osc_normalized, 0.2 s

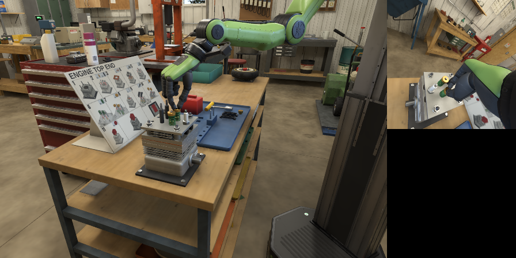R 685 -133 1018, 7 -3 -100, 99 10 7, 0, tips 15 37 124, 17 56 125, 6 44 70, -10 40 63. Base. Camera 917 481 1240, -38 -83 -42, -91 42 -1

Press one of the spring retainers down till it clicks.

[0.001, -0.003, 0.053, 0.000, 0.000, 0.000, 1.00, 0.000, 0.000, 0.000, 0.000, 0.000, 0.000, 0.000, 0.000, -0.006, 0.000, 0.000, -0.006, 0.000, 0.000, 0.000]
